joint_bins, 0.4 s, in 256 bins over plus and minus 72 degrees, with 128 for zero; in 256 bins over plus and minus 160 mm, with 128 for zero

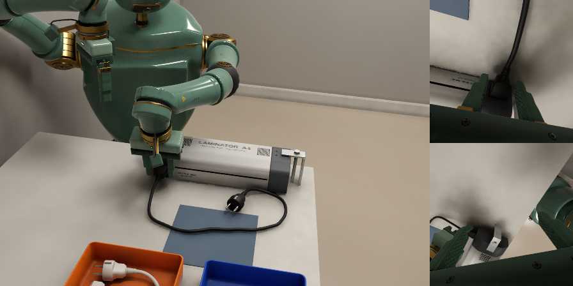R joints 152 24 -100 87 -97 123 -94, 538 -100 217, 0 0 -100, -91 -41 0, 110. L joints 117 -2 -83 42 157 -147 91, 634 43 44, -29 7 -96, -25 -97 0, 42. Torso joints 103. Camera 1531 26 639, -86 14 -50, 13 99 6

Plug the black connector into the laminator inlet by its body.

128 128 128 128 128 128 128 255 139 126 133 123 121 131 123 97 128
